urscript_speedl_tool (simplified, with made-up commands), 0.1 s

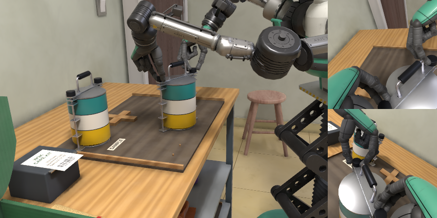R 87 230 1073, -1 94 -33, -100 1 5, 15, tips 15 34 123, 25 62 125, 5 67 125, -10 43 56, -22 41 51. L -22 234 978, 31 94 11, 36 -1 -93, 18, tips 15 -30 124, 24 -61 125, 5 -64 125, -10 -42 56, -22 -42 51. Base. Camera 1241, -2 33 94, 100 5 0

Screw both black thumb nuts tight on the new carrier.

right: speedl(in_tool([0.000, 0.000, 0.000, 0.00, 0.00, 0.00]), a=5)
right: rq_move(254)
right: set_thumb([0.000, 0.000, 0.000])
right: set_index([0.000, 0.000, 0.000])
right: set_middle([0.000, 0.000, 0.000])
right: set_ring([0.000, 0.000, 0.000])
right: set_little([0.000, 0.000, 0.000])
left: speedl(in_tool([0.000, 0.000, 0.000, 0.00, 0.00, 0.00]), a=5)
left: rq_move(204)
left: set_thumb([0.000, 0.011, 0.002])
left: set_index([0.000, -0.011, 0.004])
left: set_middle([0.000, -0.017, 0.003])
left: set_ring([0.000, 0.000, 0.000])
left: set_little([0.000, 0.000, 0.000])
set_base([0.000, 0.000, 0.00])
